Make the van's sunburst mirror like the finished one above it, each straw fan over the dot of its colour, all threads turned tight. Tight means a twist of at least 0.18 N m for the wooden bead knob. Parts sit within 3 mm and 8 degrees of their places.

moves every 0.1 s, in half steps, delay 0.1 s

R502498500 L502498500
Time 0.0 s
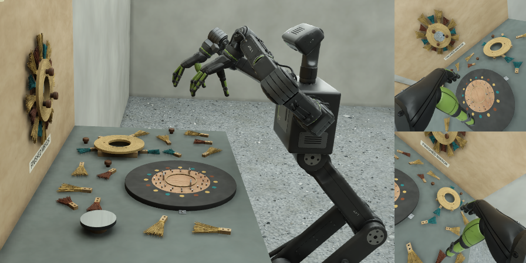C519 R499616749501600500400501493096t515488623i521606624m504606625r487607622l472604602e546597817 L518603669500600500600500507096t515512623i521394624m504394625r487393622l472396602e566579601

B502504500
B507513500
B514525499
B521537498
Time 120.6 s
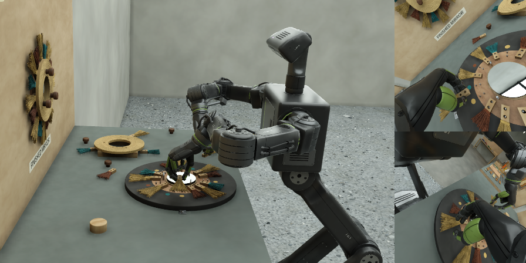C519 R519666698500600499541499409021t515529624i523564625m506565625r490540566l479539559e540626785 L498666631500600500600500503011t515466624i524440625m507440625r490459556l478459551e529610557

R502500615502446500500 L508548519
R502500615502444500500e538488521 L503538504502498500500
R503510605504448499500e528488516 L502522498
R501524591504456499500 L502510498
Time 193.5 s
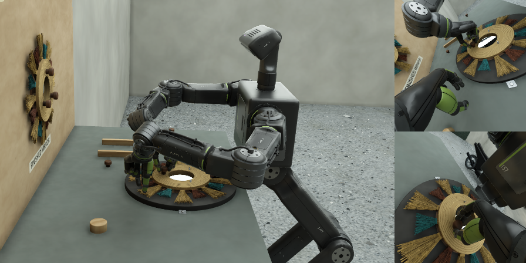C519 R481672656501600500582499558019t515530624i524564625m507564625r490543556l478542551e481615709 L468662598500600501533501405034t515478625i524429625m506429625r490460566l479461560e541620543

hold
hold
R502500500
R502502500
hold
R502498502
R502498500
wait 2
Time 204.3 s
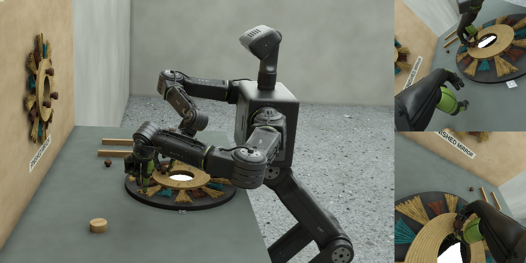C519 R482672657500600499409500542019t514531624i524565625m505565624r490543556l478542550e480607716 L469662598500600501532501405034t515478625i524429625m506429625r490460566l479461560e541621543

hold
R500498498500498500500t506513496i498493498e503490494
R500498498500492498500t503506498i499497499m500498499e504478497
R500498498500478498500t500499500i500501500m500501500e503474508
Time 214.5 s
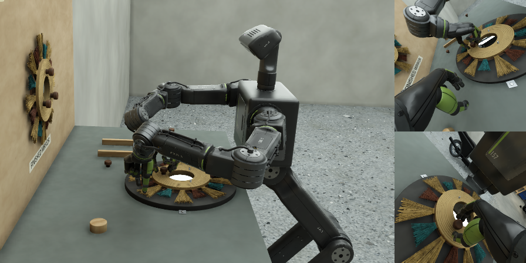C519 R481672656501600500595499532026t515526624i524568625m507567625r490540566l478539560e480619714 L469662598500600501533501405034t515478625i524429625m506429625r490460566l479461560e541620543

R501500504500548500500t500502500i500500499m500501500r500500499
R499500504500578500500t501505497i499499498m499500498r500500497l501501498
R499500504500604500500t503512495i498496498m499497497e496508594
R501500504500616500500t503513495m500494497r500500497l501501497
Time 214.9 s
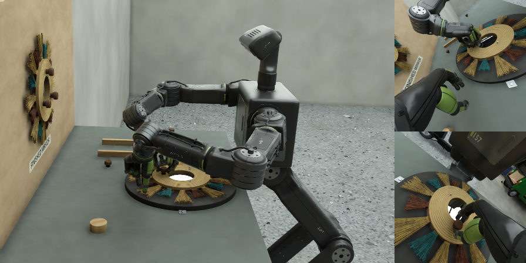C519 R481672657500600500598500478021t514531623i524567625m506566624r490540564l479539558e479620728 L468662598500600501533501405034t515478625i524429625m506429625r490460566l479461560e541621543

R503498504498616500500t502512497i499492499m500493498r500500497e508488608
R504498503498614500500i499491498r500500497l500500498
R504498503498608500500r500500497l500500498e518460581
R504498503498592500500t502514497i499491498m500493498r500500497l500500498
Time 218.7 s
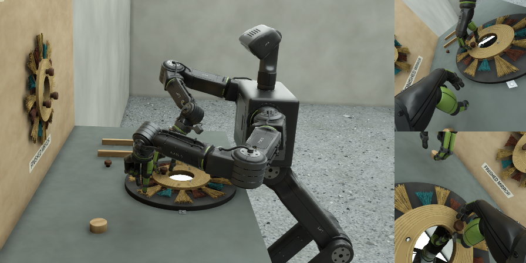C519 R482673657501600501419501442034t514522624i524571625m506571625r490541562l478540556e482602745 L468662598500600501532501405034t515478625i524429625m506429625r490460566l479461560e541620543

R500498502498414500500r500500502e518484551
R498498502500428500500
R498496502500438500500r500500502l500500502
R500496502498442500500r500499501
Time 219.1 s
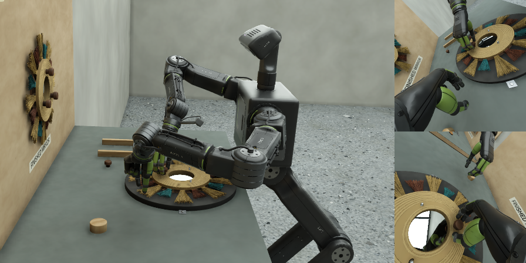C519 R482673657500600501466501406034t514522624i524571625m506571625r490541565l478540558e485598752 L469662598500600501533501405034t515478625i524429625m506429625r490460566l479461560e541620543

R500498502498442500500r500499501l501500501e497526510
R500498500498440500500e491558511
R500498502500438500500l501499501
R502498502500436500500
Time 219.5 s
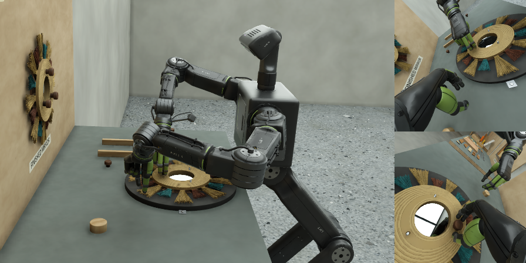C519 R481673657501600500509500400034t514522624i524571625m506571625r490540566l479540559e484607753 L468662598500600501533501405034t515478625i524429625m506429625r490460566l479461560e541621543

R502498500500426500500
R502498500500410500500
R502498500500398500500
R502500500500388502500e484520405
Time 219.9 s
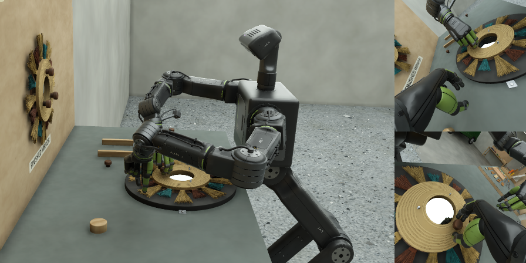C519 R481672657501600500563500422034t514522624i524571625m506571625r490540566l479539560e480618743 L468662598500600501533501405034t515478625i524429625m506429625r490460566l479461560e541620543

R502500500500384502500
R500498500500382502500
R502496502500390500500e504492396
R502498502502408502500
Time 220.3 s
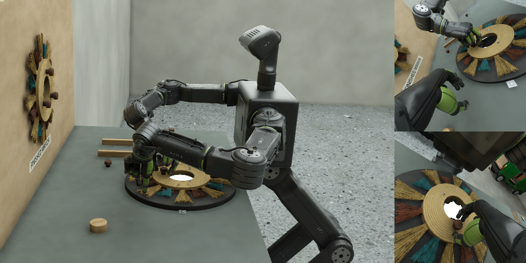C519 R481673656501600499600499496034t514522624i524571625m506571625r490540566l479539560e479619721 L468662598500600501533501405034t515478625i524429625m506429625r490460566l479461560e541621543

R500498502502434502500
R500498502502468502500
hold
hold
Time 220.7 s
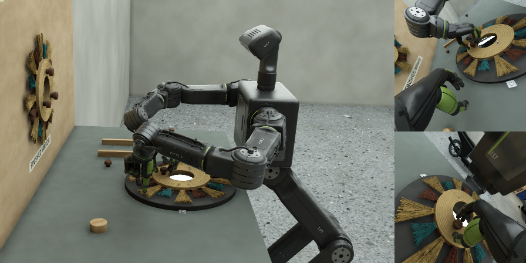C519 R481672656501600500594499535034t514522624i524571625m506571625r490540566l479539560e480618714 L469662598500600501532501405034t515478625i524429625m506429625r490460566l479461560e541621543

hold
hold
R504498503500504500500t501503500i500497500m500497500
R503498504500512500500t501511500i500489500m500489500
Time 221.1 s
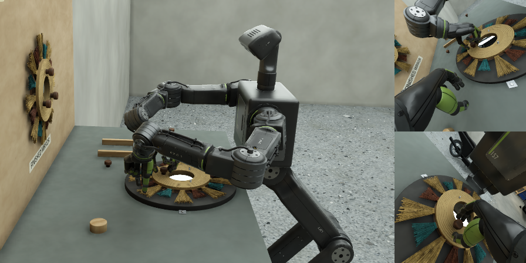C519 R481672656501600500594499534034t514522624i524571625m506571625r490540566l479539560e480618714 L468662598500600501532501405034t515478625i524429625m506429625r490460566l479461560e541621543

R501500504500528500500i500489500m500489500
R501500504500548500500t500509500i500498500m500496500e495500538
R499500504500578502500t500500499i499499499m500500499l500500499
R499500504500602502500t502507497i498497498m500497497r500500498l500500498
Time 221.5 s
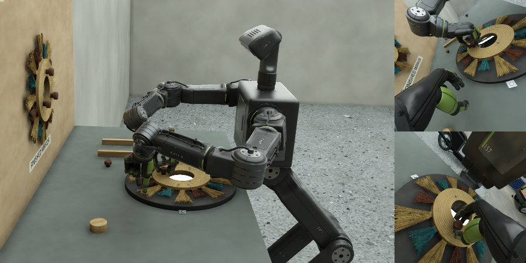C519 R481672657500600500600500508021t514529625i525565626m506565626r490540566l479539560e479619722 L469662598500600501533501405034t515478625i524429625m506429625r490460566l479461560e541621543

R499500504498614500500t503512496i498492498m500493497r500500497l501500497e502502609
R501498504498618500500t503513496m500492497
R501498504498614500500t502513497i499491498r500500497l501501497e515478599
R502498502498608500500m499492497r500500497
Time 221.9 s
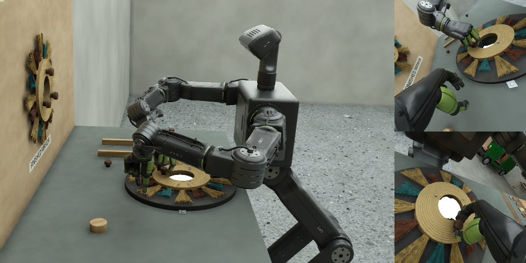C519 R481673657500600501566500425020t515530623i524565625m506565625r490540563l479539557e481617744 L468662598500600501532501405034t515478625i524429625m506429625r490460566l479461560e541620543

R502498502498594500500l500500498e517442555
R502498502498578500500t502513496r500500497l500500498
R502500502498568502500t502514496m500494498l500500498
R502500502500566500500
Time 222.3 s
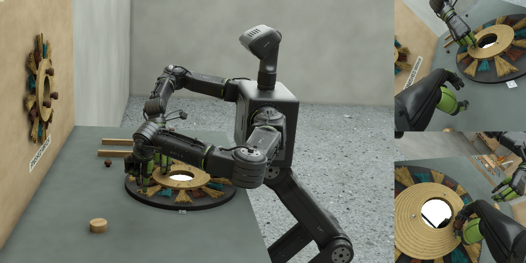C519 R481673657500600500516500401019t515530624i524565625m505563624r490540560l479539554e484604753 L469662598500600501533501405034t515478625i524429625m506429625r490460566l479461560e541620543

R504500503500562500500r500501498l500501498
R504500503500558500500e503482496
R504500503500558500500e493534505
R504500503500566498500r499501499l500501499e486574500
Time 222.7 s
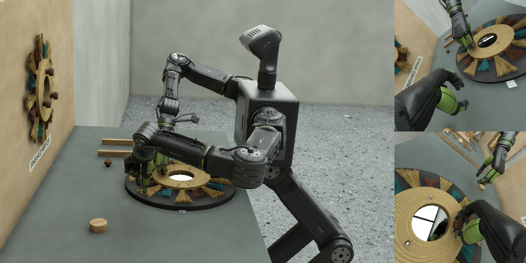C519 R481672657500600501472501404019t514530624i524565625m506564624r490541558l479540552e485600753 L469662598500600501533501405034t515478625i524429625m506429625r490460566l479461560e541620543

R504500501500582500500e481574479
R504500501500598500500
R502500500500610500500r500501499l500501499e480516411
R502500498500616500500
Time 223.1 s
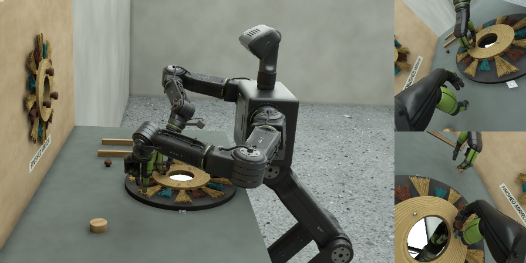C519 R482673657501600500421501439019t514530624i524564625m506564624r490541557l478541552e481610743 L468662598500600501532501405034t515478625i524429625m506429625r490460566l479461560e541621543

R502498498500618500500e490502380
R502498498500614500500e499488383
R502498498502596500500e509470398
R502498500502574500500t505514496r500501499
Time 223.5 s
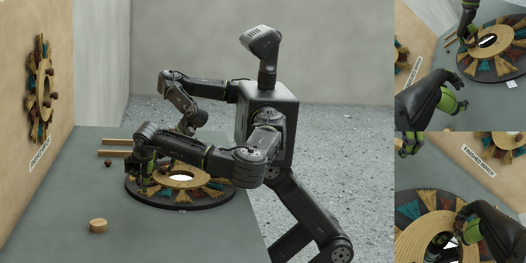C519 R482673657501600499402501518019t513530624i524564625m506564625r490542556l478542551e480607720 L468662598500600501532501405034t515478625i524429625m506429625r490460566l479461560e541621543

R502498500502542500500
Re502498484
hold
Rt506514496
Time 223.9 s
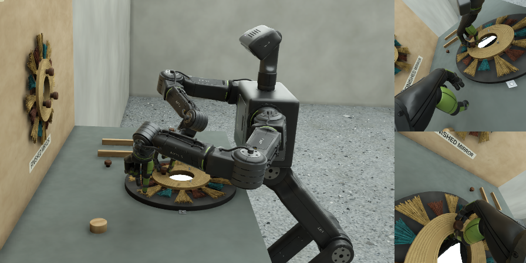C519 R482672657500600500409500542019t513530624i524564625m506564625r490543555l478542551e481607716 L468662598500600501533501405034t515478625i524429625m506429625r490460566l479461560e541620543

Rt505511497i499494498m500495498
R502498500500496500500t501504499i499498499m500498499e503492496
R502498500500490500500t499499500i500501500m500501500e502484502
R502498500500478498500t499497500i500503500m500503500e503474510
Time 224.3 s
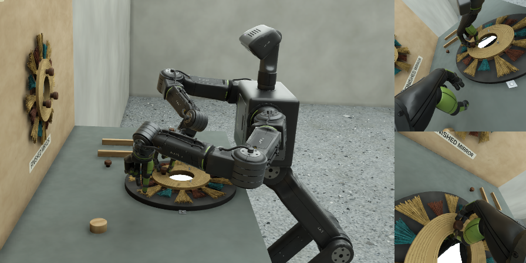C519 R481672657500600500408500540020t513529624i524564625m505564625r490543555l478542551e481605716 L469662598500600501532501405034t515478625i524429625m506429625r490460566l479461560e541620543

R504500503500462498500t500495500i500505500m500505500
R503500504500430498500t501494500i500507500m500506500r500498504l500498503
R501498506500400500500t502496500i500505500m501505500r500499503l500499503
R501498506500384500500m501502500r500498507l501498506
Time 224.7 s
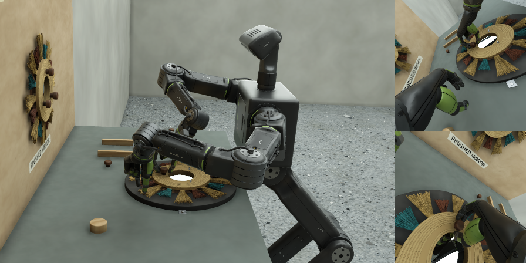C519 R481673656501600500400501491033t514523624i524571625m506571625r490541558l478541553e480601728 L469662598500600501533501405034t515478625i524429625m506429625r490460566l479461560e541620543

R501498506500384500500r500499504l501499503e509498614
R501498504500392500500l501498504
R502498502500402500500r500500502l501499503e519488573
R500498502498414500500r500500502
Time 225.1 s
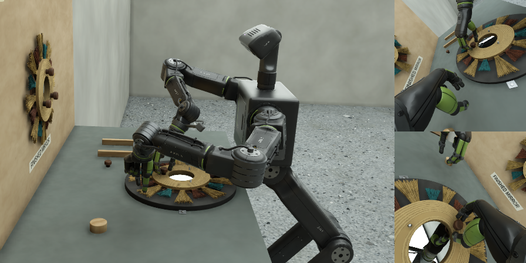C519 R482673657501600501431501427034t515523624i524572625m506572625r490540562l479539557e483600748 L468662598500600501532501405034t515478625i524429625m506429625r490460566l479461560e541620543

R498496502498430500500r500500502l500500502
R498496502498440500500r500500502
R500498502500442500500r500500502
R498496502500442500500
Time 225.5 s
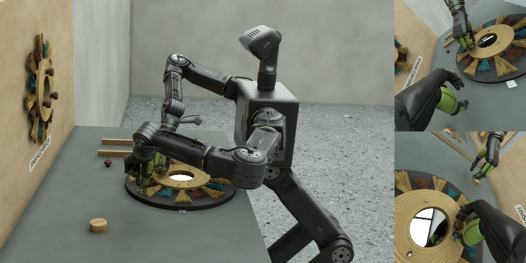C519 R482673657501600500477501403034t515523624i524572625m506572625r490540565l479539559e485597752 L469662598500600501533501405034t515478625i524429625m506429625r490460566l479461560e541621543

R500498502498440500500e490558513
R502498502498436500500
R502498502500436500500
R502498500500424500500
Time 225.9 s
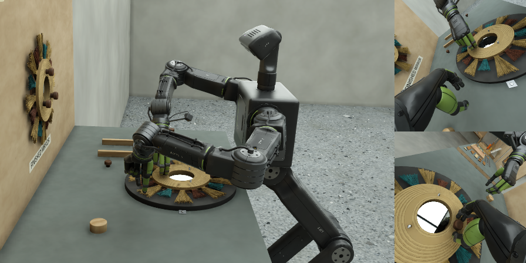C519 R481673657501600500521500402034t515523624i524572625m506572625r490540566l479539559e483609752 L468662598500600501533501405034t515478625i524429625m506429625r490460566l479461560e541621543

R502500500500406502500
R500498500500394502500e482540423
R500498500500386500500
R502498500500382500500e490508390
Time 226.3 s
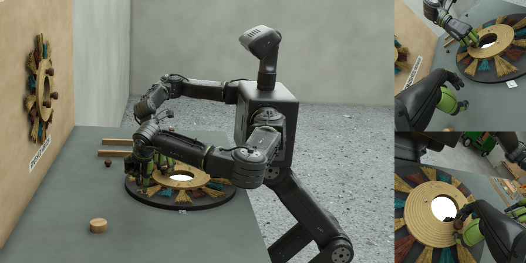C519 R481673657500600500579500439034t515523624i524572625m506572625r490540566l479539559e479619737 L468662598500600501533501405034t515478625i524429625m506429625r490460566l479461560e541620543

R502498500500382502500
R502498502502390502500
R502498502502410502500e509490418
R502498502502438502500
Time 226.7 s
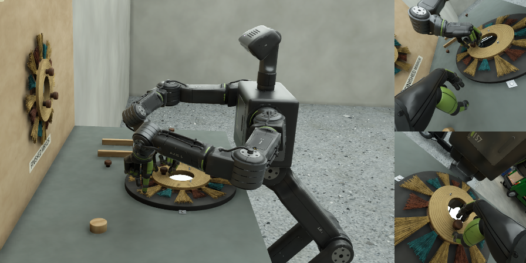C519 R481673656502600499599499517034t515523624i524572625m506572625r490540566l479539559e480619717 L469662598500600501533501405034t515478625i524429625m506429625r490460566l479461560e541621543

R500498502502472502500
hold
R499498504500500502500
hold
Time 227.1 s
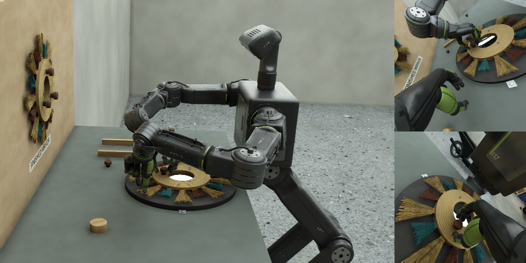C519 R481673656501600500593499536034t515523624i524572625m506572625r490540566l479539559e480618714 L468662598500600501532501405034t515478625i524429625m506429625r490460566l479461560e541620543

hold
R502498500500504500500t500509500i499490500m500490500
R502498502500512500500t500511500i499489500m500489500
R502498502500528500500i500489500m500489500
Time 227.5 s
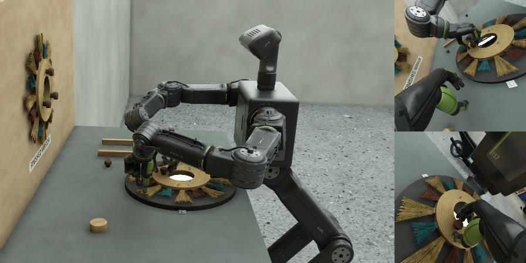C519 R481672656501600500594499534026t515526624i524568626m506567625r490540566l479539559e480618714 L469662598500600501532501405034t515478625i524429625m506429625r490460566l479461560e541620543

R499500504500548502500t501498500i500500499m500502499
R499500504500578502500t502504498i499498498m500499498r500500498l500501498e493500568
R499500504500604500500t503511496i498496497m499497497r500500497l501500497
R499498504498616500500t502513496i498494498m499494498e500496607
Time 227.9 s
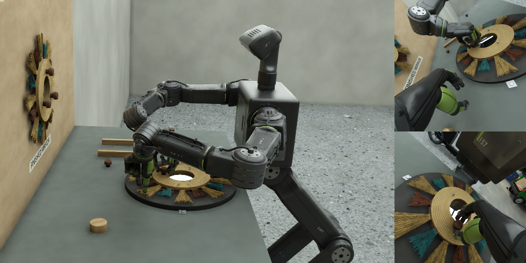C519 R481673657500600501599500490022t515529624i524566625m507566625r490540565l478539558e479619727 L469662598500600501533501405034t515478625i524429625m506429625r490460566l479461560e541621543

R501498504498618500500t501513496i499491498m499492497r500500497l501501497
R502498502498616500500t501512497m500492498r500500497l501500498
R502498502498610500500i499491498l500500498e518460581
R504498503498594502500m500494498r500500497l500500498e518436559
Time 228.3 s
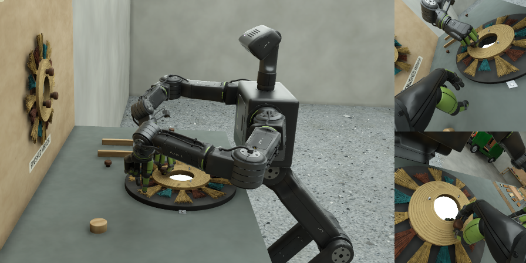C519 R481673657500600501557500418019t515530623i524565625m506564624r490540561l479540555e482614748 L469662598500600501532501405034t515478625i524429625m506429625r490460566l479461560e541620543

R504498503498574500500t501513496l500500498
R502498502498566500500i498493498r500501497l500501498e515434512
R502498502500562500500
R502498502500560500500e509448491
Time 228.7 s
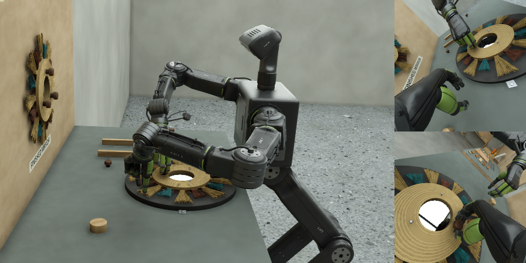C519 R481673657500600500505500400019t515530623i524565625m506564624r491541558l479540553e485599752 L469662598500600501533501405034t515478625i524429625m506429625r490460566l479461560e541621543

R504500503500558500500r499501498l500501499e502492502
R504500501498558500500e493536507
R502500500498562500500e487568504
R502498500500578500500e482574484
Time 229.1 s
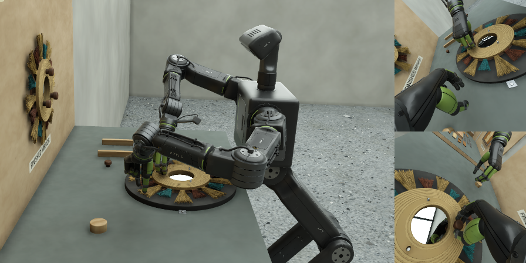C519 R482673657500600500463500407019t513530623i524565625m505565624r490542556l478541552e484604753 L468662598500600501533501405034t515478625i524429625m506429625r490460566l479461560e541620543

R502498500500594500500r500502499l500501499
R502500498500606500500
R502498498500614500500e480512394
R500498498500618500500
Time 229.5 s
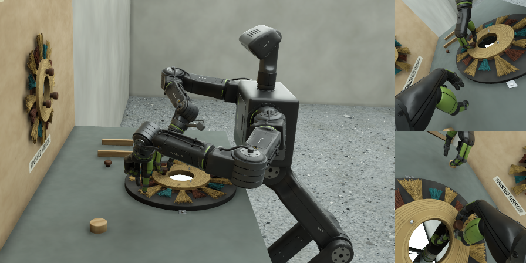C519 R482673657501600500412501453019t513530623i524565625m505565624r490543556l478542551e480611738 L469662598500600501533501405034t515478625i524429625m506429625r490460566l479461560e541620543

R502498498500618500500e498494377
R502498500502602500500e508462394
R502496500502580500500t505514496e510468423
R502496500502548500500
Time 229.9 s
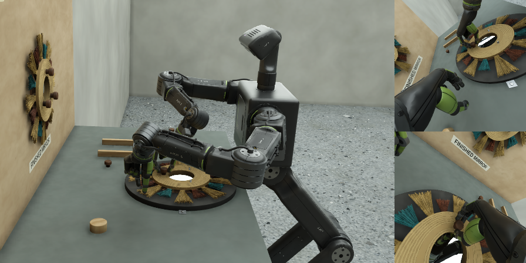C519 R482673657500600499404501529019t512530623i524564625m505565624r490543555l478542551e480607718 L469662598500600501533501405034t515478625i524429625m506429625r490460566l479461560e541620543

hold
hold
hold
R502498500500498500500t504512497i499495499e503490496
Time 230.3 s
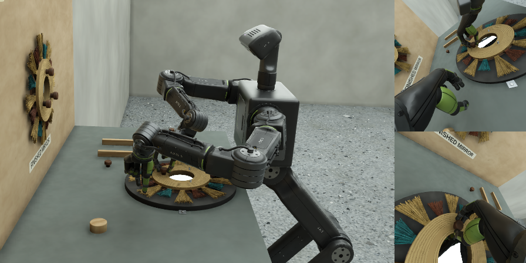C519 R482673657500600500409500542019t513530623i524564625m505565625r490543555l478542551e480608716 L468662598500600501533501405034t515478625i524429625m506429625r490460566l479461560e541620543

R502498500500492500500t501505499i500498499m500498499e502482502
R502498502500478500500t500499500i500501500m500501500e503472510
R502500502500460500500t500497500i500503500m500503500
R502500502500428498500t500496500i500504500m500504500
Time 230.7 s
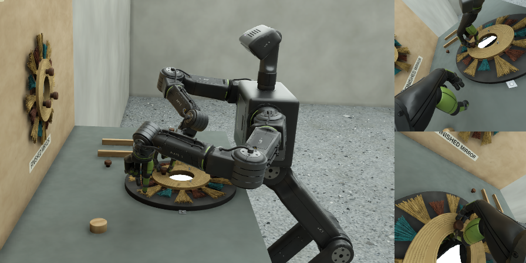C519 R482673656500600499405500531022t513529623i524565625m505566625r490543555l478542551e481603718 L469662598500600501533501405034t515478625i524429625m506429625r490460566l479461560e541620543

R501500504502398498500
R501498506500386500500
R501498506500384502500t501497500i500502500m500501500r500499502l500499501e509496614
R501498506500392502500t501497501m501501501r500498506l500499504
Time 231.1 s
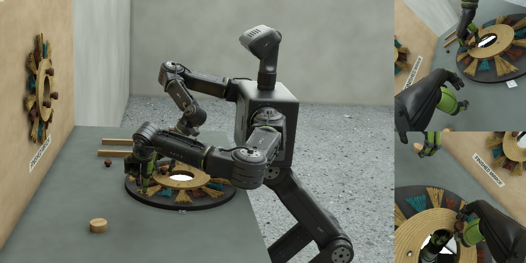C519 R482673657501600500409501459028t513526623i524569625m505570625r490543555l478542551e481602740 L468662598500600501533501405034t515478625i524429625m506429625r490460566l479461560e541620543

R501498504500402500500i500502501m501501501r500498505l501498507
R500498502500414498500t501498501r500498507l501498506e516484548
R500498502498428500500m500501500l500499502
R500498502498438500500r500499504l500500502
